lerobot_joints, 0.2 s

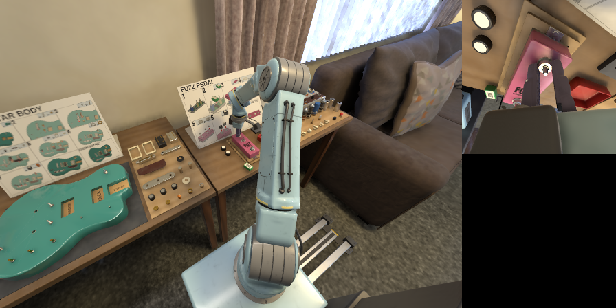R joints 42 43 23 92 -36 57 -66, 558 -249 867, 0 1 -100, 64 -77 0, 15. Torso joints 460. Camera 8 142 1447, 58 -37 -73, -54 -84 0
{"j1.pos": 41.7, "j2.pos": 42.9, "j3.pos": 23.4, "j4.pos": 92.4, "j5.pos": -35.8, "j6.pos": 57.4, "j7.pos": -65.5, "grip.pos": 21, "t1.pos": 459.6}

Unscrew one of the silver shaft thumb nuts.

{"j1.pos": 46.5, "j2.pos": 44.3, "j3.pos": 30.6, "j4.pos": 92.5, "j5.pos": -42.9, "j6.pos": 60.2, "j7.pos": -88.4, "grip.pos": 1, "t1.pos": 459.7}
